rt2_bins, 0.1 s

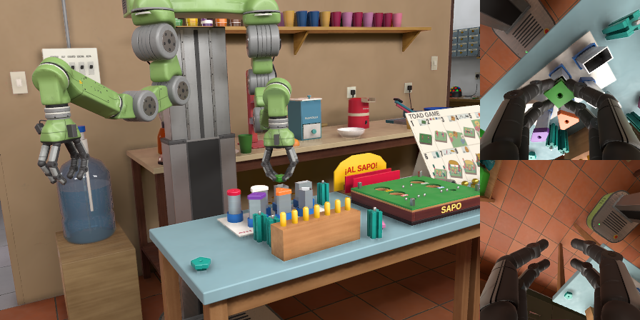R 309 -525 1001, 0 0 -100, -58 82 0, 34, tips 19 -25 146, 18 25 146, -18 25 146, -18 -25 146. L 365 81 923, 2 0 -100, 66 76 1, 16, tips 19 15 146, 18 -16 146, -18 -16 146, -18 15 146. Base. Camera 1460 -587 1236, -88 43 -20, 45 89 -5

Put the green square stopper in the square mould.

0 128 128 128 128 128 128 186 128 128 128 128 128 128 128 128 128 128 128 128 128 128 127 128 128 128 252 128 128 128 128 128 128 128 128 128 128 128 128 128 128 128
